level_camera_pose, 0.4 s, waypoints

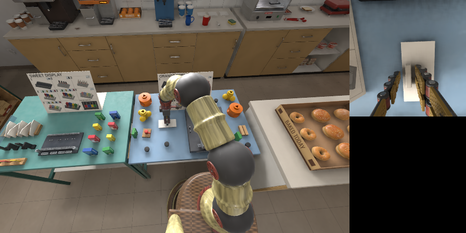R -58 899 540, -1 100 0, 8 0 -100, 32. Base. Camera 933, 0 85 53, 100 0 0
R486725385499600500508500400032 B500500500

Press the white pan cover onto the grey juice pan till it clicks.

R486725385499600501508501400000
